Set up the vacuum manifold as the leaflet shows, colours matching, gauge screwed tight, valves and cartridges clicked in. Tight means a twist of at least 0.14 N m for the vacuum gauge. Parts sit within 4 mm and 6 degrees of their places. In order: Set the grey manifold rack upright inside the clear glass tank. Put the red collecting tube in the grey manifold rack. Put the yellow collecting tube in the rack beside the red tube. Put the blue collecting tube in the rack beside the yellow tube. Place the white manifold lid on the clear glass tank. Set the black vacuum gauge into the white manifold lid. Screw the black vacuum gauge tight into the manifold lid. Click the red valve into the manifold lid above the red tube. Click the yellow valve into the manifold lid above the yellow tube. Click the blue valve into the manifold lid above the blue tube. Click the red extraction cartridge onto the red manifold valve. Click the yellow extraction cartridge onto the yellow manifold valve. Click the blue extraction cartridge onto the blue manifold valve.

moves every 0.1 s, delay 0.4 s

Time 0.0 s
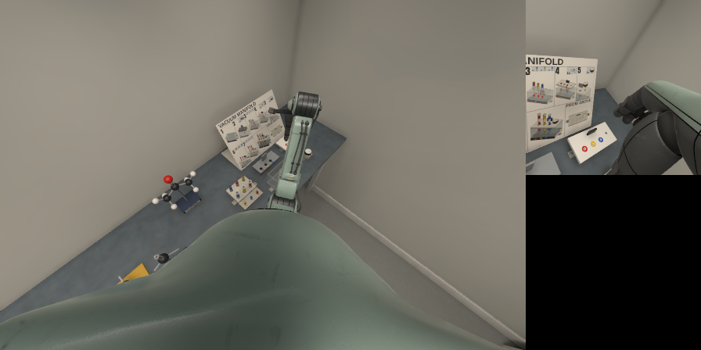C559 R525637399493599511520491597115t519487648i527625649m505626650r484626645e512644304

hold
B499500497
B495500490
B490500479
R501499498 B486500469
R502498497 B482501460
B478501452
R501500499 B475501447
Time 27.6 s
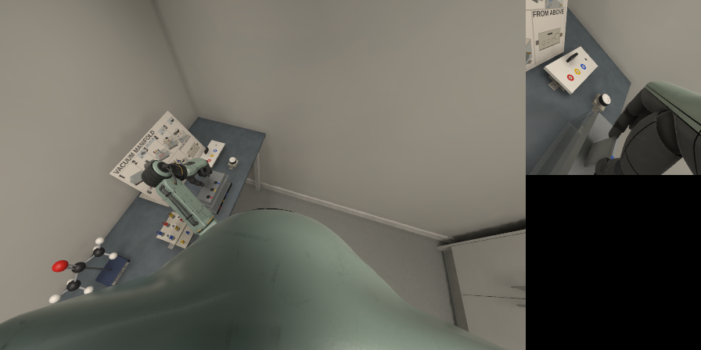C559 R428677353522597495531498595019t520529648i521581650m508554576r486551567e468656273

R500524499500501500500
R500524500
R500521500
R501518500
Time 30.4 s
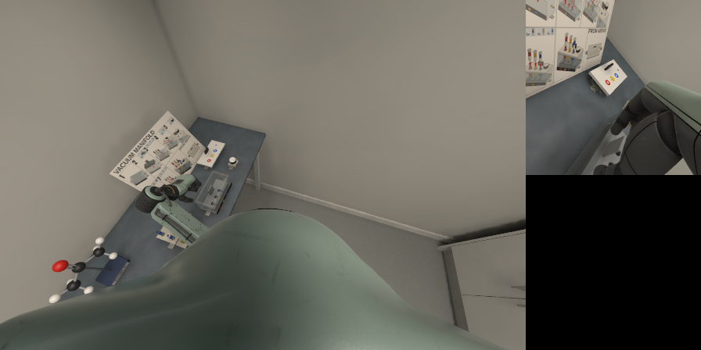C559 R409687336514599504508495600031t520521648i520590650m508552589r486549579e472660261

R467506470499486506500
R473507475499488505500
R478508480499490504500
R485511486499494503500
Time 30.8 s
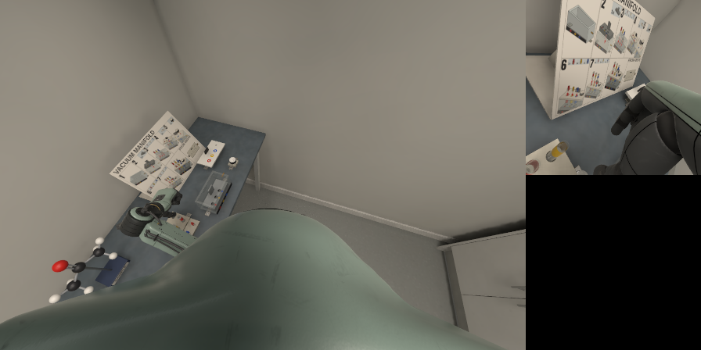C559 R391688320504600507484493598031t520521648i519591650m508552589r486549579e474660256

R491513492499497502500
R495508497
R499502499
R500500500
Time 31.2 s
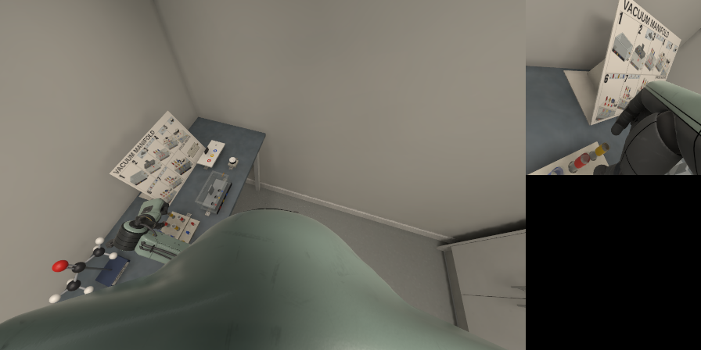C559 R381692311498600507470493595031t520521648i519591650m508552589r486549579e474661254

hold
R500501500t499501500i500499500
R500507500t499504500i500495500
R499514500
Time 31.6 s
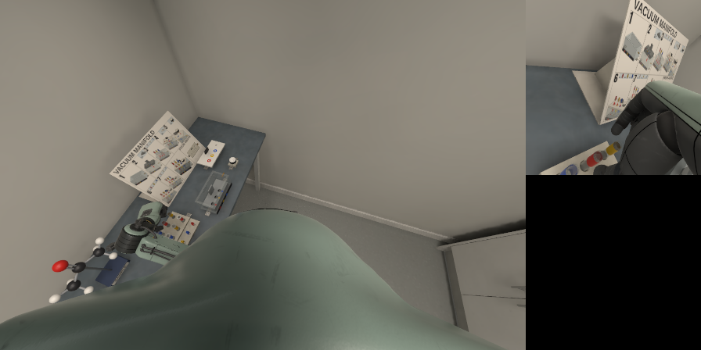C559 R380694310497600506469493595031t520521648i519591650m508552589r486549579e474661253

R500515500t500504500i500495500
R500513500500499500500t500503500i500496500
R500508500t500503500i500496500
Rt500503500i500496500
Rt500503500i500495500
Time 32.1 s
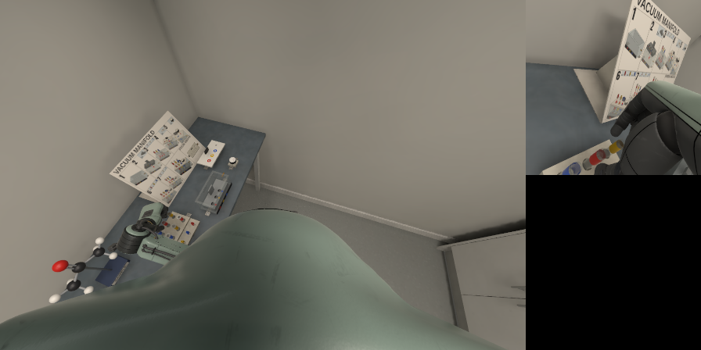C559 R380698310497600506469493595026t519525648i519586650m508552589r486549579e475661253

Rt500503500i500495500
Rt500503500i501495500
Rt500504500i501495500
Ri501495500
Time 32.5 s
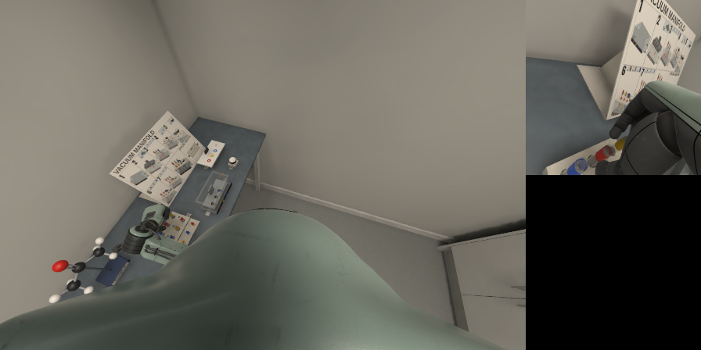C559 R380701310497600506468493595020t519528648i520582650m508552589r486549579e476661253

Rt500504500i500495500
Rt500504500i500495500
Rt500504500i500495500
Rt500504500i501495500
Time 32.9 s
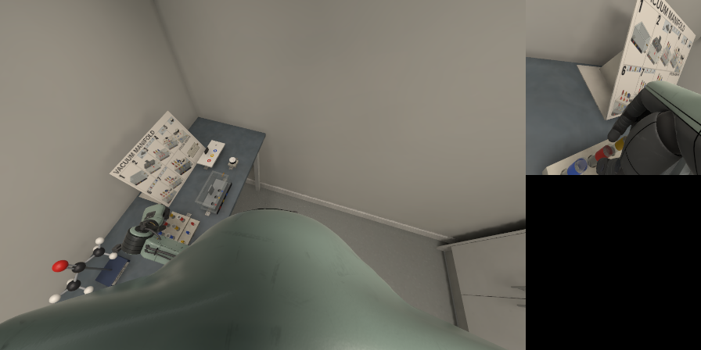C559 R380701310497600506468493595012t520532648i521575650m508552589r486549579e476661253

Rt500504500i501495500
Rt500503499i501496498
Rt500508498i501492497m500500497r500500497
Rt501512496i502488495m500500496
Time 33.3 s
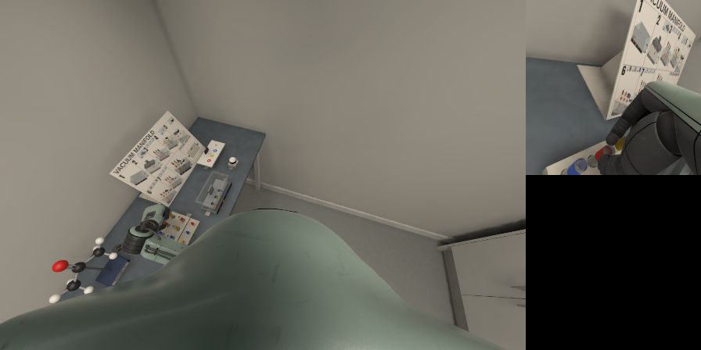C559 R380701310497600506468493595005t520536649i521570650m508552589r486549579e476661253

Rm500500496r500500496
Rt502512497i502488496m500500496r500500497
Rm500500496r500500497
R500498500m500500496r500501497
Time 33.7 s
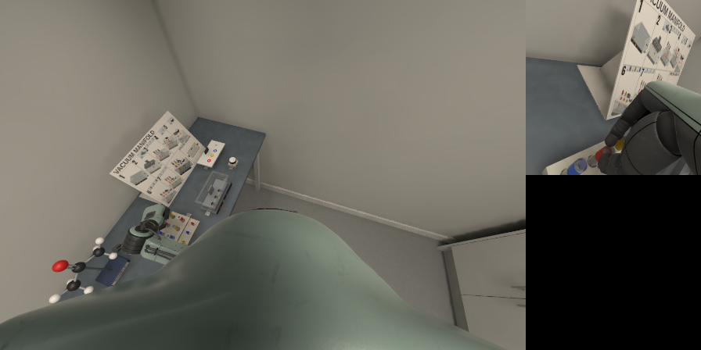C559 R380701310497600506468493595003t519537648i522568650m508552587r486549578e476661253

R500488500m500500496r500501497
R501476501
R507468504m500500497r500501497
R515466508
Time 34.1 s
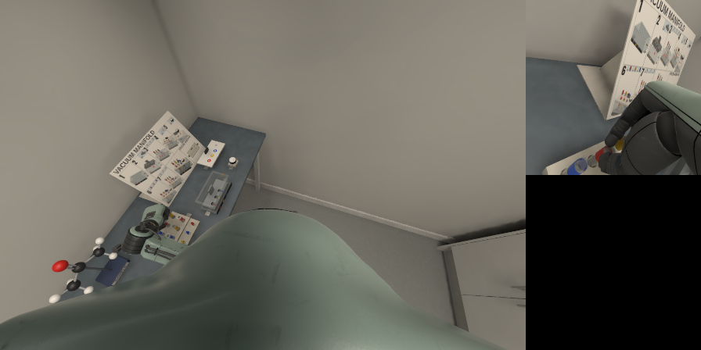C559 R380701310497600506468493595003t520538648i522567650m508552582r486549574e476661253

R525464514m500501498r500501497
R534463518500499500500
R540464521
R542468523500499499500
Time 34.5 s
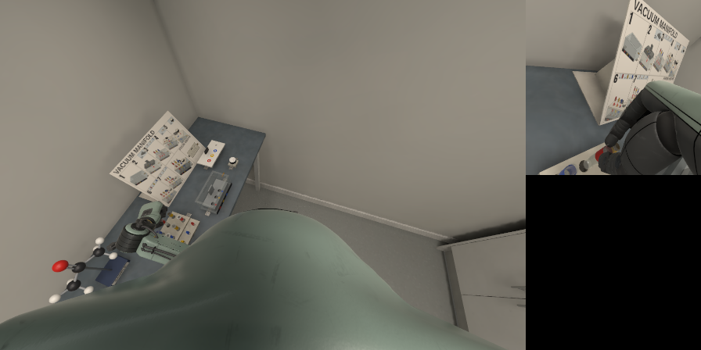C559 R382690311497600506468493594003t520538648i522567650m508552578r486550570e475661254

R544473524
R545478524500499499500
R543486523
R539494522
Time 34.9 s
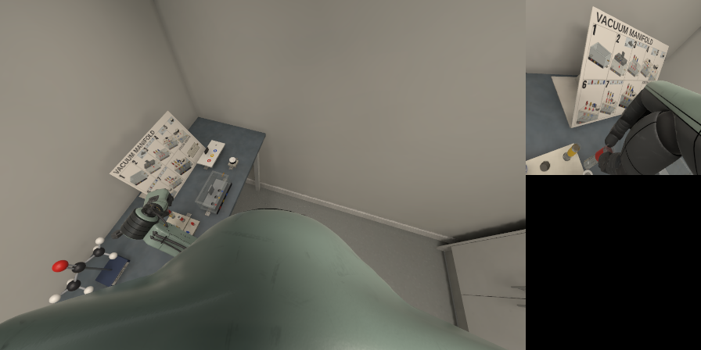C559 R397674319496600506467493594003t520538648i522567650m508553577r486551568e480662255

R534504519500500499500
R529512516500499500500
R524522513
R519530510
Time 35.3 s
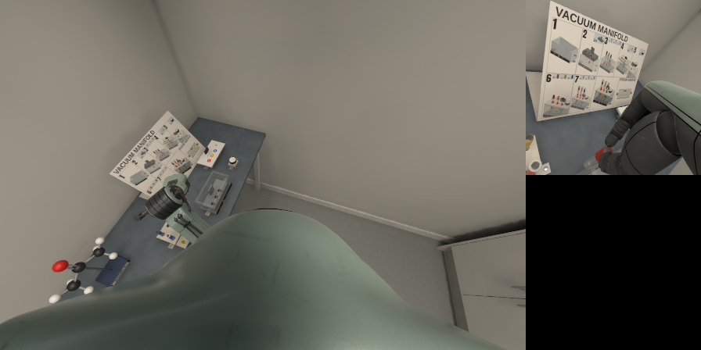C559 R416666329496600506466493594003t520538648i522567650m508553577r486551568e486663255

R513535506
R508536503500500499500
R503533501
R500526501501500500500
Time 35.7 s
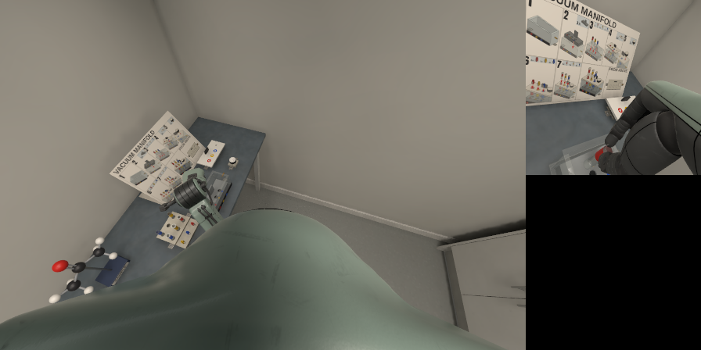C559 R428673336496600505464494593003t520538648i522567650m508553577r486551568e493663250

R500514500
hold
hold
R500500500
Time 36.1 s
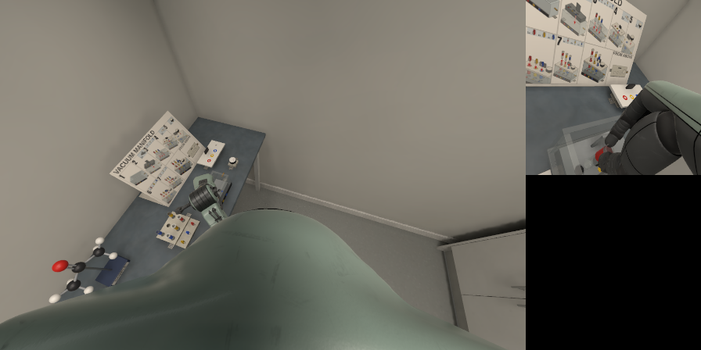C559 R431687338497600505464495593003t520538648i522567650m508553577r486551568e498664245

hold
R500501500
R500503499500499499500
R500505499
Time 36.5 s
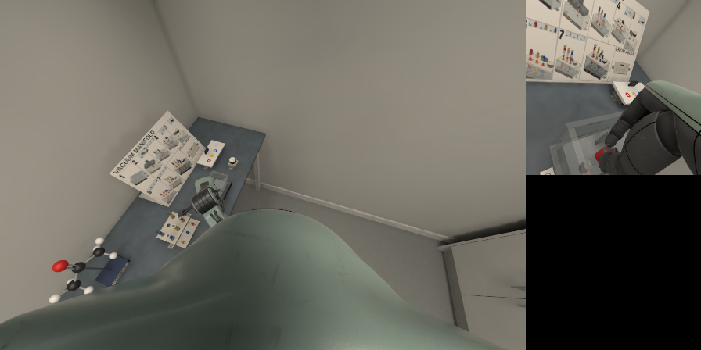C559 R431690338497600506464494593003t520538648i522567650m508553577r486551568e498663244

R500507499
R500508500499500500500t503512496m500501499r500501500
R500508500
R500509501497500499500
R500511501492500497500
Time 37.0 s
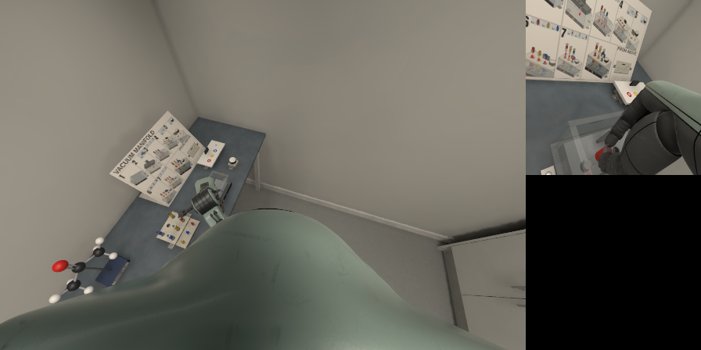C559 R431691337498600506463494593003t520538648i522567650m508553577r486551568e498663244

R499510502491500496500
R499508502493500497500
R499506501496500498500
R500503500498500499500t500512497
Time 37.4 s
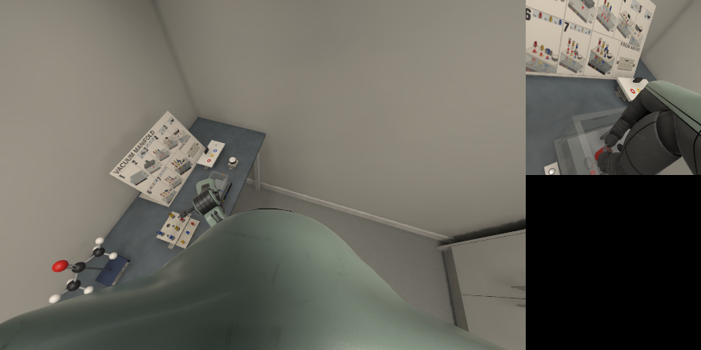C559 R431695337499600501463498593004t521538648i522567650m508554576r486552568e497664246

R501500499
hold
hold
Rt500506498i501494498
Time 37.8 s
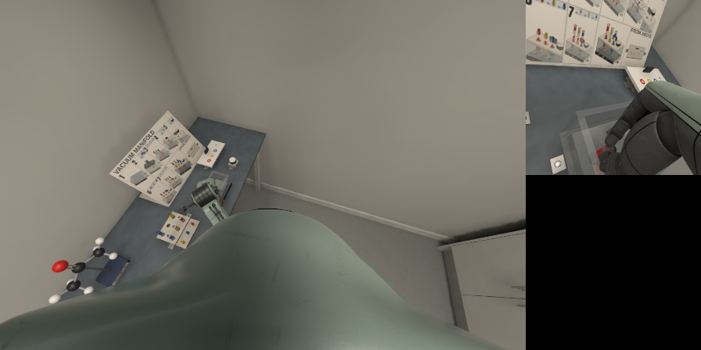C559 R431699337503600492463508593004t522538648i522567650m508554576r486552568e494663249

Rt501500500i500500501
R500499500t500499500i500501500
hold
Rt500499500i500500499
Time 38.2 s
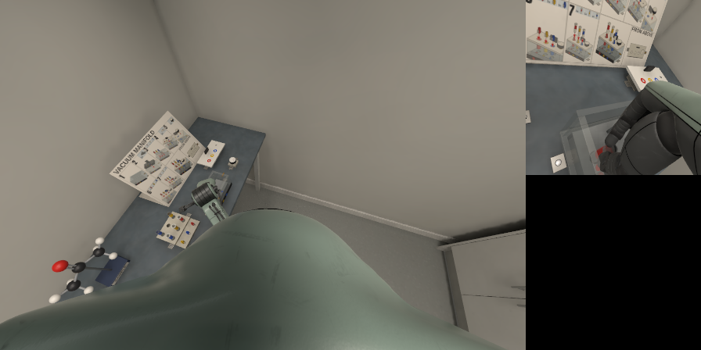C559 R431699337503600492463508593004t521538648i522568650m508554576r486552568e494663249

R500499500t500498500i500501500
R500493499t500495500i499504500
R500486499t500494500
R500482500t501494500
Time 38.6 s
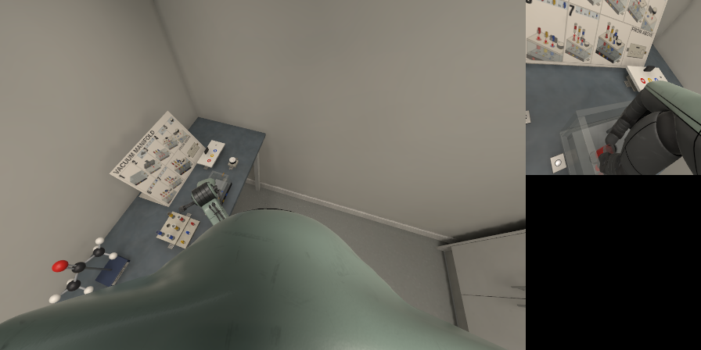C559 R431698337503600492463509593006t521537648i522570650m508554576r486552568e494663250

R500483500
R500489500t500499500i500502500m500498503r500498503
Rt499503501i500503500m500499504r500497507
Ri500503500m500499509r500497508
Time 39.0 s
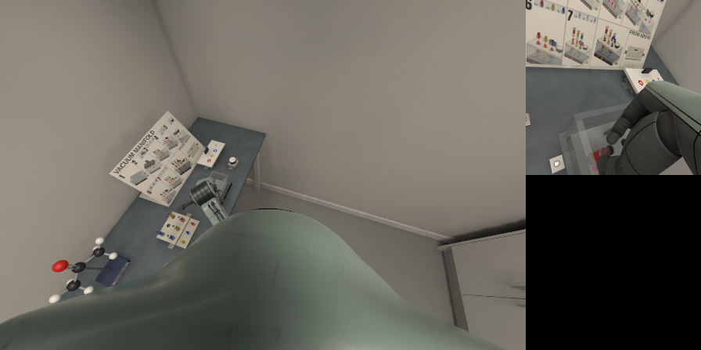C559 R431693337503600492463508593013t521532648i521573650m509554576r486552568e493663251

Rt499504500m499501506r500499507
Rm499500503r500500505
Rm500500503r500500503
R496498499500501500500t499498500i499503500m500500503
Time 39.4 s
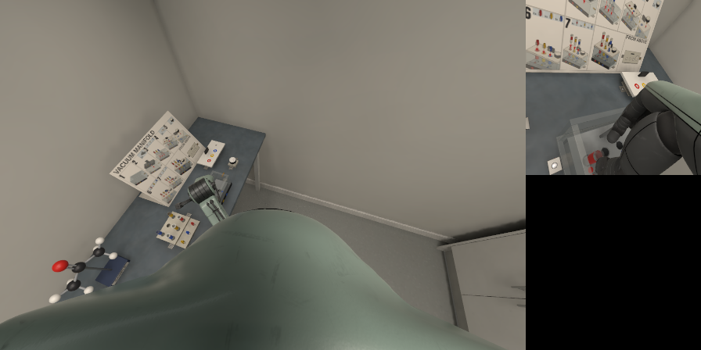C559 R431691337503600492463508593013t521533649i521576650m509553581r486549574e492663252

R488493496501503501500t500494500i499507500
R476490491502505501500t500491500i499509500m500500502
R462491486503508501500t500493500m500500502
R452495482504511501500
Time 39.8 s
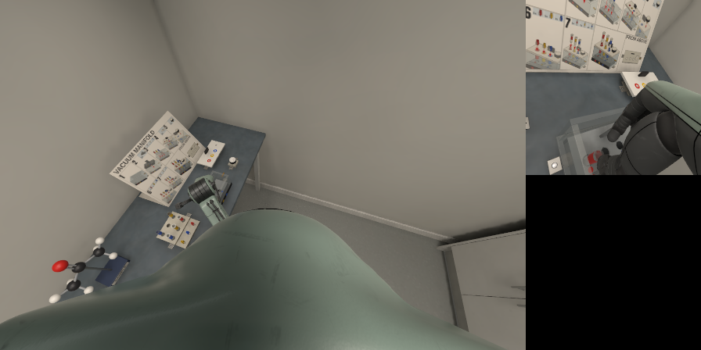C559 R430690337503600492464508593012t520534649i521578650m508553586r486549579e492663252

R448499480505512501500m500499501
R447501481505512501500
R450503482504512501500
R455505483504511501500
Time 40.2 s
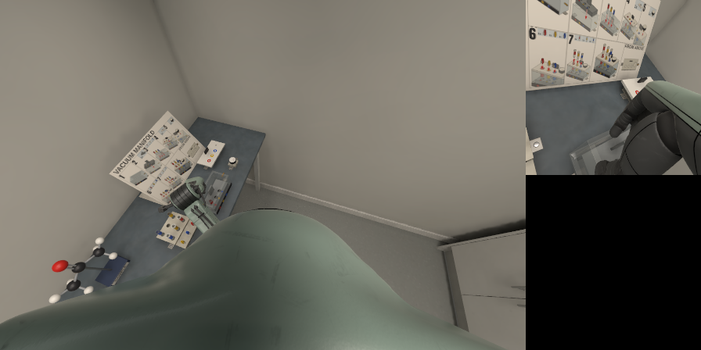C559 R415687332501600496476504597025t520526649i520586650m508553589r486549579e486663255

R462507485503509501500
R470509489502506501500
R481512493502504501500
R490512496
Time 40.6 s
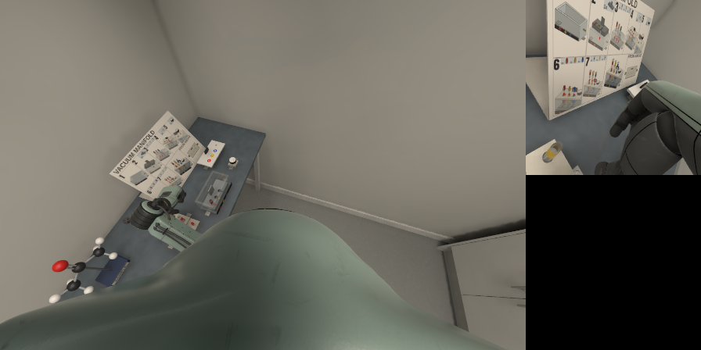C559 R393688324500600504494496600025t520525649i520587650m508552589r486549579e473660257

R497507499
hold
R500500500
hold
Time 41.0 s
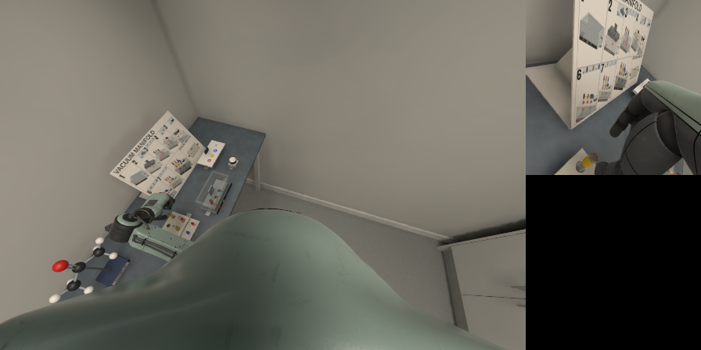C559 R384693321500600507501493600025t520525649i520587650m508552589r486549579e467658257

R500502500t500503500i500496500
R500509500499501500500t500505500i500494500
R500515500t500505500i500494500
R499516500t500504500i501494500
R500513500t500504500i501494500
